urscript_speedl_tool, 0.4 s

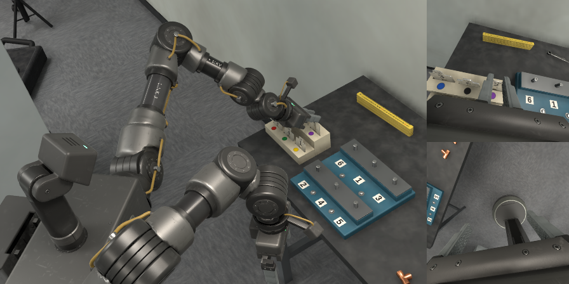R -51 1008 683, 0 100 0, -27 0 -96, 110. L 80 1219 1314, 67 64 38, 49 0 -87, 19. Camera 1349, -13 69 71, 98 18 0

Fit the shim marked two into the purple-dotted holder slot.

speedl(in_tool([0.000, 0.000, 0.000, 0.00, 0.00, 0.00]), a=5) # right
rq_move(0) # right
speedl(in_tool([-0.015, 0.000, 0.012, 0.00, 0.00, 0.00]), a=5) # left
rq_move(255) # left
